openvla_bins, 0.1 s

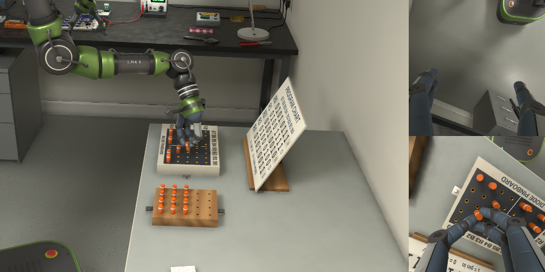R -44 20 1676, -5 88 47, -59 -41 70, 0, tips 0 -7 143, 12 13 147, -12 -1 142. L -491 -429 2346, -5 88 47, -91 15 -39, 126, tips 0 75 145, 12 -74 147, -12 -74 147. Base. Camera 895, 5 -88 -47

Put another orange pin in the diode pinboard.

128 131 129 128 128 128 0 128 128 128 128 128 128 128 128 128 128 128 128 128 128 128 255 128 128 128 128 128 128 128 128 128 128 128 128
